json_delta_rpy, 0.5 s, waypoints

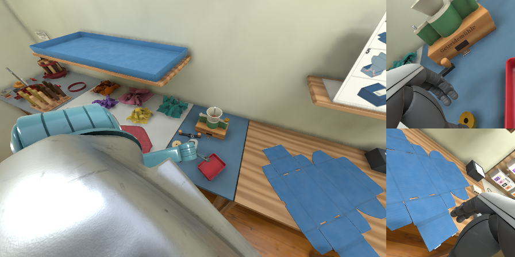R 385 -398 155, 0 0 -100, 100 0 0, 96, tips 15 -12 123, 21 106 124, 4 106 125. L 332 320 50, 0 0 -100, -75 -66 0, 42, tips 15 -18 125, 24 -75 126, 7 -75 126. Base. Head 47 50. Camera 82 56 699, 44 47 -77, 73 -68 0

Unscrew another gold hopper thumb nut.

{"right": {"position": {"x": 0.1, "y": 0.1, "z": 0.0}}, "left": {"position": {"x": 131.4, "y": -4.0, "z": 92.0}, "rotation": {"roll": -0.1, "pitch": 0.0, "yaw": -35.3}, "grip": 0.45, "thumb": {"thumb_x": 0.1, "thumb_y": 0.2, "thumb_z": 0.0}, "index": {"index_x": 0.0, "index_y": -0.9, "index_z": 0.0}, "middle": {"middle_x": 0.0, "middle_y": -0.3, "middle_z": -1.0}}, "base": {"forward": 0.1, "left": 0.1, "turn_left": 0.0}, "head": {"pan": -0.1, "tilt": 0.0}}
